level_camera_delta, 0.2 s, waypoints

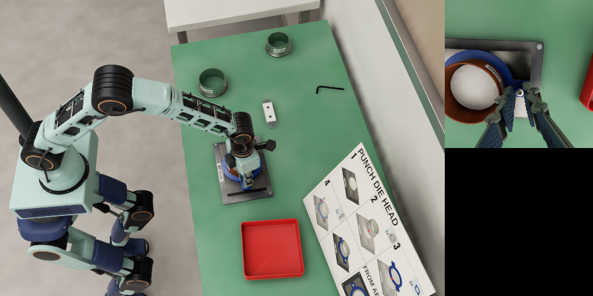R -40 1378 746, 0 100 1, 44 1 -90, 16. Base. Camera 1446, -7 85 53, 100 8 0

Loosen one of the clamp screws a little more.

R500500500500500500491
